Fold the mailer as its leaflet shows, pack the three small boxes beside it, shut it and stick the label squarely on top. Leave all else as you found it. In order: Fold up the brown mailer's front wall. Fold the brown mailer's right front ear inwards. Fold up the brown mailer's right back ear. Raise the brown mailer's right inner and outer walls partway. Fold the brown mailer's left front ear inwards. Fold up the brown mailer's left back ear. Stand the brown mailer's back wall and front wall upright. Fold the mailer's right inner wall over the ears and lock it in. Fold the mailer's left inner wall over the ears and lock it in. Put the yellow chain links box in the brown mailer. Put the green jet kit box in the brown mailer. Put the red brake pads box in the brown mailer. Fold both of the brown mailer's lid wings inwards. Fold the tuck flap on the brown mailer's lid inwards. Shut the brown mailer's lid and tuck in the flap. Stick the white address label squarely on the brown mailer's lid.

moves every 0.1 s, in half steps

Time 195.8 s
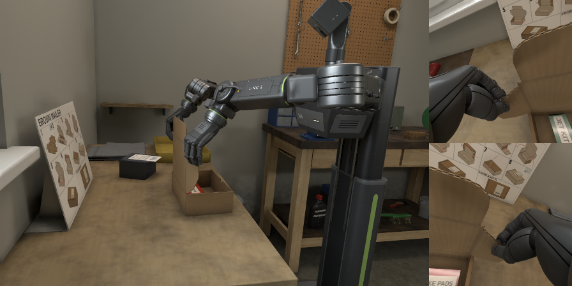C513 R467560529511596475402514513000t512535604i516544604m504544605r489543602l477541592e516521609 L488560465494596526572486568000t513465604i518456605m504455605r489456602l477458592e567503420

R529498494499574474500e479392453 L520498526515426479500e450450545
R527498493497572473500t507539472r501494497e484398449 L516498528518428481500i498523487e454446547
R524500491495572474500i499478487m500486492e489414447 L513498529520430482500e458446547
R523500488493570473500e494430448 L511498529522432483500e464448546
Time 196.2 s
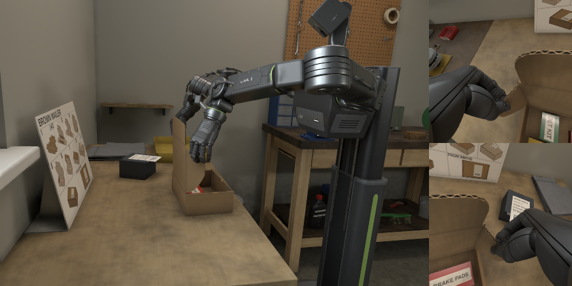C513 R471559528513594469416527548000t514535604i517544604m504544605r489540601l477541592e513506602 L490559468492594533541473587000t514466604i518456605m506455605r489458601l477459592e561496426

R521500484490566473500e497444450 L506500529524434484500r501504498e466450545
R521500480486562476500r501497499e498452452 L502500532524438486500e471452546
R519500476485560478500e500456453 L500500532525440489500e474454545
R515502474486558480500e502456453 L497500533523442493500m498514492r500501500e476466541
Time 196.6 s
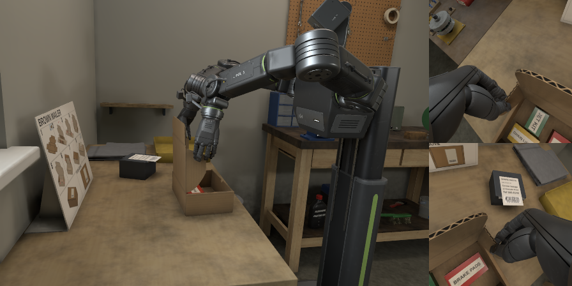C513 R474559525511591459440539570000t515534604i517546605m503544605r490539601l477541592e513497595 L491559472486591540508461592000t515466604i518455605m507454605r490461600l477459592e557488433

R513502470489556484500e505456445 L492500533519444495500e472482539
R510502467492554486500t504540472i499477488m501484491r500499500e505458436 L490502533515446495500e470486543
R509502466495550488500e507466432 L485502533510450494500e469486549
R506502466496544491500t501532481i499481491m501487492e507472437 L485502530507456495500t502469481i499520490m502510494e471490546
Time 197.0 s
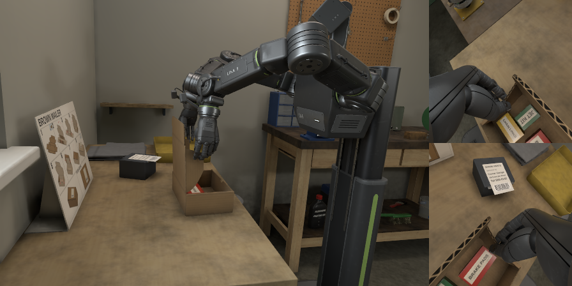C513 R474559521504590456465542584000t517535604i517548606m504546606r490538601l477541592e514490587 L489559476477590538480457588000t515465604i517452606m502455605r490460601l477459592e553484439

R504504481494518494500t499512495i500492497m500495497e509470461 L492502518508482498500t500489495i500508497m501504498e487496522
R503504499492488498500t499500500i500499500m499500500r500501500e507472495 L500502504506512501500t499501500i500501500m500499500r500499500l500499500
R504502514492462502500t498499500i500499499m499501500r500502500l500501500 L511502490506538506500t499502500i500501500r500498500l500498500
R502502524493448505500r500501500 L514500480502552508500t498500500l500499500
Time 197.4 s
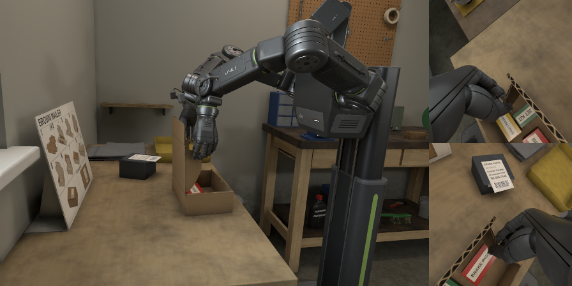C513 R474559521506589455462544582002t517532605i517550606m503546606r490539601l477541592e515485583 L489559476479589540483456588003t516468604i517451606m502454605r490459601l477458592e552482441

R498500527499440509500t499500499i500500499m500502500r500502500l500502500 L513500478495560509500t499499499i500500499m500498500r500498500l500498500
R494498526506438513500t499499499i500501500m500503500r500503500l500503500 L510498476487562506500t499501499i500498499m500497500r500497500l500497500
R490498524512436519500t498491500i500508500m500509500r500513501l500512500 L508498475479564508500t498508500i500492499m500491500r500489501l499489500
R487494527515436522500t497495500i500505500m500504500r500509501l500508500 L505494473476564509500t498505500i500497499m500496500r500492501l500491500
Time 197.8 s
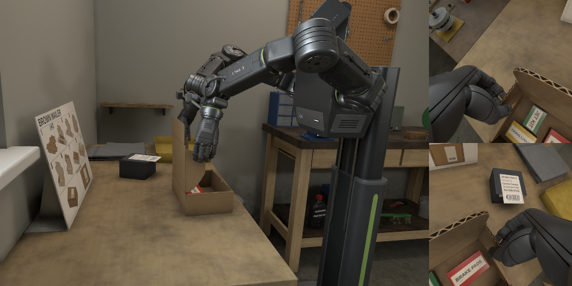C513 R473559525513591461435538566012t515528604i517554605m503551606r490547601l477549592e516484590 L490559472488591540515462591012t515472604i517446605m502448605r490452601l477451592e556482436

R482470531514438524500t498492501i501510500m500507500r500509501l500512500e511478532 L502470464475562511500t498508501i501493499m501493500r500489501l500491500e528480479
R483446537512438523500t498494500i500505500m500506500r500509501e518466545 L503442463478560515500t499506501i500496500m501495500r500492501l500491500e543470474
R512442539509430524500i500501500l500507500e525460564 L508416482481558521500e553468469
R546454536511418525500t499498500i500498500m500502500e529468582 L510402511485556530500i500500501r500497500e555480462
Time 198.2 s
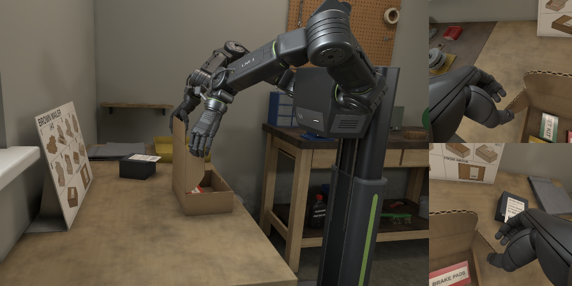C513 R471554530513595470415526545024t513522604i517559605m503557606r490556602l477558592e518479596 L491553467492594533542473587023t513478605i517442605m503443605r490444602l477442592e562478432

R575478523510408527500t499499500m501501500r500502500l500503500e523494588 L507404543486556536500e542486471
R588500508512404528500t500499500e515510576 L500410567487556541500t499500500e527486486
R584524496512402528500e508522558 L483420580487558541500r500499500e511484502
R578544490512402528500t500499500i500501500r500501500 L467430585489558542500e497486510
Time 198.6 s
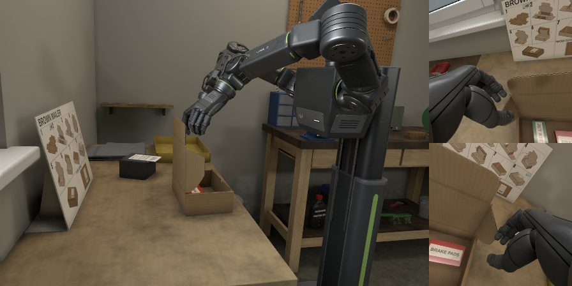C513 R484553532510598484401509494024t513521604i517558605m504558606r490558602l477561592e521479608 L490538476482594529573493568024t512479605i518442606m503442605r490442602l477440592e568476428

R568562491510402527500e496554546 L448438581489558542500
R560572496510402527500 L437448572490556541500
R549580503510402527500e495576548 L440468555490548536500
R542582508509400528500e499576546 L452488539493538528500
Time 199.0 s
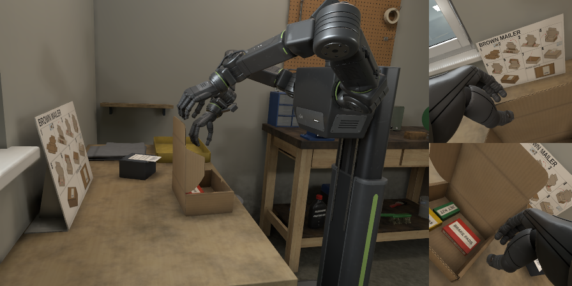C513 R492564532502600493417497445025t513520604i518559605m504558606r490559602l477561592e521486615 L480530487471591530588513545024t512479605i518442606m503442605r490442602l477440592e565475431

R531586514509400528500e501580545 L469500521496524519500
R526586515509404528500e502570536
R517576515509418524500e501556522
R511560513507436520500
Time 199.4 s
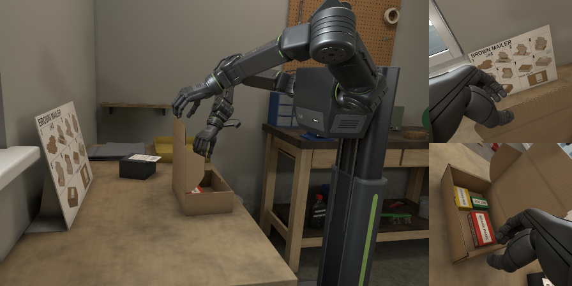C513 R495577534490599496454492412025t513520604i518559605m504558606r490559602l477561592e521497621 L477531489468590531591519538024t512479605i518442606m503442605r490442602l477440592e564477431

R505536507505460512500
hold
R502506501501492503500
hold
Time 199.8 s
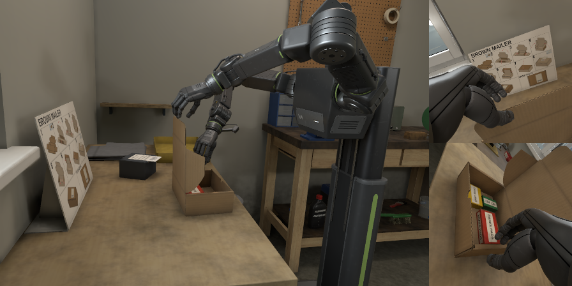C513 R495580535487599496466492406025t513520604i518559605m504558606r490559602l477561592e521499621 L477531489468589532591519538024t512479605i518442606m503442605r490442602l477440592e564477431

hold
hold
R511506502 L502520504t500498500i500502500m500502500r500502500l500502500
R517512503500502500500 L501540505
R517520503 L502560508500502500500e477528503
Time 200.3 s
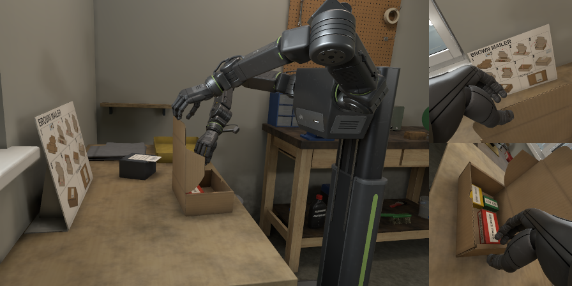C513 R496581535487599496466491406025t513520604i518559605m504558606r490559602l477561592e521501622 L477533489468589532591519538021t512478605i518444606m503444605r490443602l477442592e563479431

R511526502 L502564508t500496500i500504500m500502500r500502500l500503500
R504528500 L500548507t500494500i500506500m500505500r500505500l500506500
R502528501 L501530505t500494500i500507500m500505500
R502520501 Lt500494500i500507500m500505500r500505500l500506500
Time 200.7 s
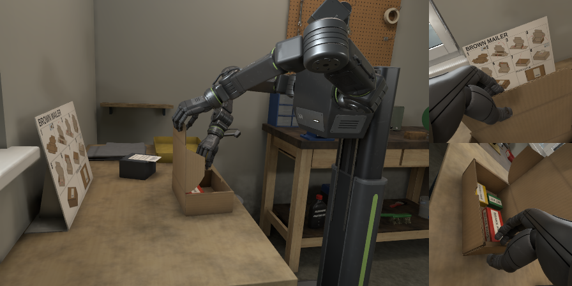C513 R497585535487599496465492407025t513520604i518559605m504558606r490559602l477561592e521505622 L477541490469589532591519537011t513472605i518449606m503448605r490447602l477447592e560483431

Lt500494500i500507500m500505500r500505500l500506500
Lt500494500i500507499m500505500r500505500l500506500
R503506502 Lt500494500m500505500r500505500l500506499
Rm500501500 Lt500499499i500503499m500505500r500505500l500502499
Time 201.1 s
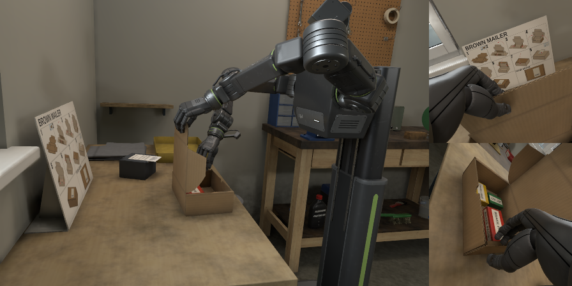C513 R497586535486599496465491407025t513520604i518559605m504558605r490559602l477561592e521506622 L477542490469589532591519537001t512468606i518455606m503454605r490453602l476453592e560483431

Rm499501501 L502500501498500503500t501488496i499507498m500502499r500508500l501502499
L508502502492494521500t504471485i498515493m500505496
L514502504487488541500t507458473i498522488m501509494r501506497
L522504506483488560500t507456468i497524486m501510494r502509496e486552492
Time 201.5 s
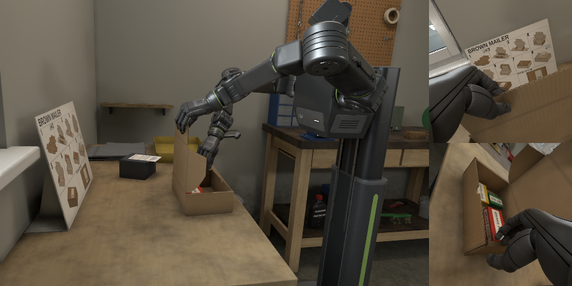C513 R498586535486599495465491407025t513520604i518559605m503559604r490559602l477561592e521506622 L477542490462588528589527538000t513467605i520457606m504456604r489456604l477453592e560485431

Rm500501502 L530506508481494572500t507457469r502509495l500503499e483564493
L533510510481498577500t507458470e482584492
L535514511479502578500l501504499e485616489
Rm501500501e498504496 L534520513479502578500m499509495r501508496e495654485
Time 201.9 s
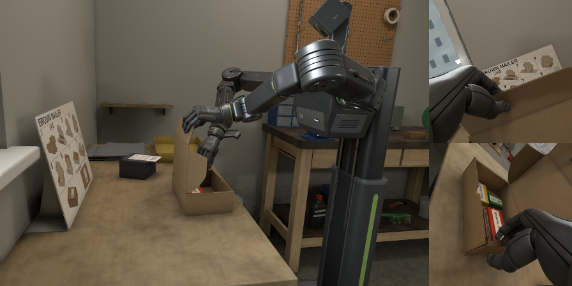C513 R498586535486599495465491407026t513520604i518559605m503559605r490559602l477561592e521506622 L481543491432571519572561534000t513466605i517457606m505456604r490456603l476453592e558496429

L531524511478502580500e516692484
L524526507478502577500e525686494
L515530502476500576500e531666502
L510532499473502570500e529630510
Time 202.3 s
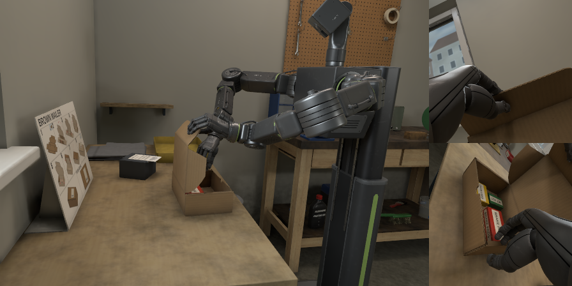C513 R497586535486599495465491407025t513520604i518559605m503558605r490559602l477561592e521506622 L484545493410541514543587523000t513466605i517456606m502456604r490456603l477453592e560521427

Rm501501502 L505536499472504560500e527606513
Rm501501502 L501536498467508544500e527578509
L499536497469508526500t504467480i498520490m502507496r500506497l501502499e527554502
L500532496478504510500t501488496i500508497m501503499r500502499l500501500e524538498
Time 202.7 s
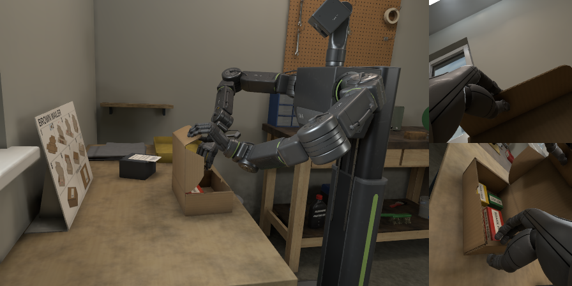C513 R497586535486599495465491407026t513520604i518559605m504559606r490559602l477561592e521506623 L484548493402518513519598507000t513464604i518455606m502455605r490456603l477454592e565535428

Rm500501501 L503530495491502499500t500502501i500501500m500501500r501500500l500499500e522532499
L506526494503500495500t500503500i499500499m499500499r500499500l500497500e520528498
L509524493510498492500t500501500i499502499m500501499r500501500l500499500e520526498
L510528494511498485500t500501500i499501499m500501499r500501499l500498500e523530500
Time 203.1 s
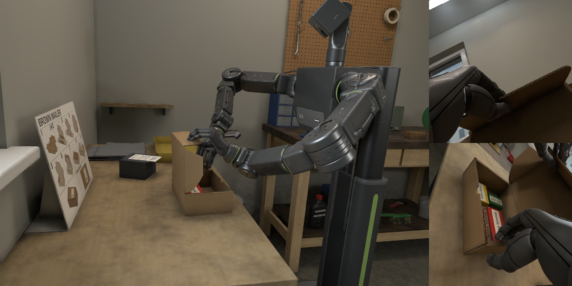C513 R497586535486599495465490407026t513520604i518559605m503559605r490559602l477561592e521506623 L485552492403519513520598504001t513467605i518454607m501453605r490453604l477453592e568539427

L510534494509498480500t500502500i500497500m500500499r501500499l500497500e527530497
L507540495510500476500t500507499i500491498m500494499r501497497l500494500
Rm500500501 L506546494510500471500t500501499i500493499m501501499r500500498l500499500
L500546493509500468500t500505499i500491496m501498498r500498497l500495500
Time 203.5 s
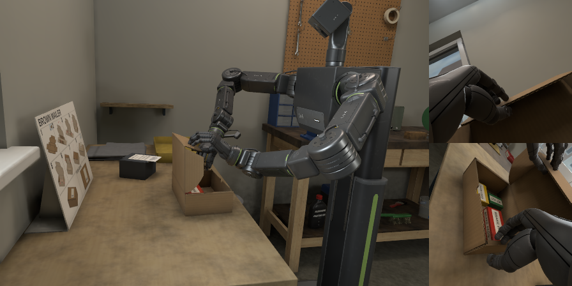C513 R497586535486599495465491407026t513520604i518559605m503559605r490559602l477561592e521506623 L486557492405528514530595509014t513473604i517449606m501444606r490443604l477448592e571542427

L495544493510498467500t500509500i500490499m502496498r500496497l500492500
L488542493511500465500t500513499i500490500m502494496r500495496l500488500
L490530494511500465500t500505500i500498501m502497498r500500497l500494500
L518512497511500465500t500503500i500498501m502496499r499501498l500495500
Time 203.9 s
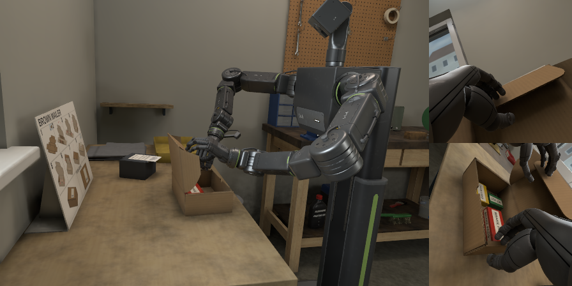C513 R497586535486599495465491407025t513520604i518559605m503558605r490559602l477561592e521506622 L485563491411543515545588514033t512484604i518439605m503437604r490432601l477438592e572542426

L552494498511500465500t500499500m501499501r499502500l500498500e523474472
L579480500511500465500i500499500m499501501r499504501e533468464
L592474501510500467500m499500501r499502502e537466461
L598472502510500467500t500498500i500502500m499499501r500505501e538466462
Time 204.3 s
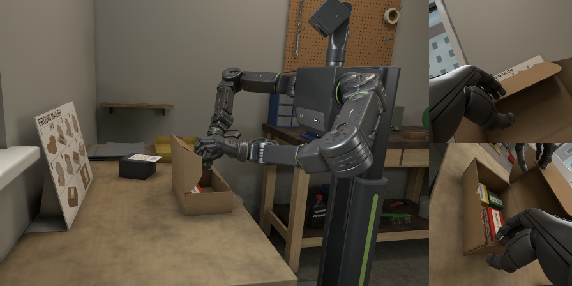C513 R497586535486599495465491407025t513520604i518559605m503558605r490559602l477561592e521506622 L494562491420557518560578519032t513483604i518439605m504437604r490435602l477436592e576538422

L595470493507502465500t500494499i500504499m500499500
Rm501502501 L573466450491508460500t500496500i500502500r500503500
R503502502 L542462401471518455500t500502500i500497500r500499500l500498500
R504484500 L492460368456526453500t500507501i500494501m500499501r500497500l500497500
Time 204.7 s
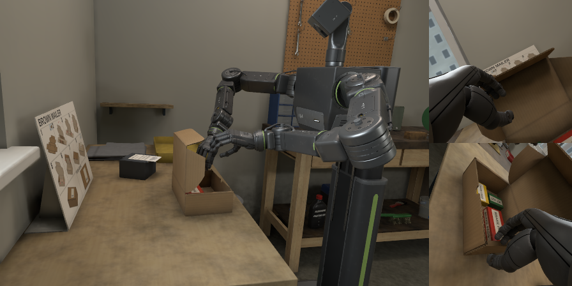C513 R497586535486599495465491407026t513520604i518559605m504559605r490559602l477561592e521506623 L506558486434573518575565515028t513479604i518440605m504436605r490438602l477436592e585529414

R500460504501502498500t500498500i500502500m500504501r500502500l500502500 L448462360451530453500m500500501
R479440532496508502500 L409480379451532453500t500506500i500495500m500498500r500496500l500496500e501404487
R451430564493516505500t500497500i500503500r500503500l500503500e541464561 L388502406455530455500t500503500i500498500m500499500r500498500l500498500e443420511
R420430581489524507500t500497500i500503500m500501499r500503500l500503500e547484570 L396518448461526461500t500504500i500497500m500497500r500497500l500497500e411440525
